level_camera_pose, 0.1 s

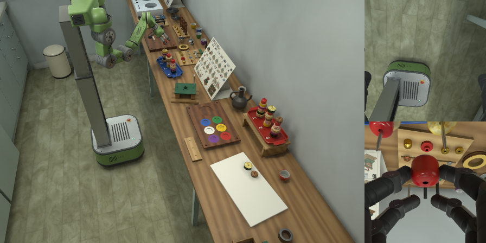R -123 1069 1960, 52 82 23, -41 0 91, 26, tips 18 -21 146, 18 21 147, -18 14 145, -18 -14 144. L -758 1133 2474, 0 100 0, 92 0 39, 126, tips 18 74 147, 18 -74 147, -18 -74 147, -18 74 147. Base. Camera 2141, 0 71 70, 100 0 0
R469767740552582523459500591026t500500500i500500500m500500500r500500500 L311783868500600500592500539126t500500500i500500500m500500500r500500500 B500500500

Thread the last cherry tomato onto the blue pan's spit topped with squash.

R467769746552582524459500591011t500505499i500491497
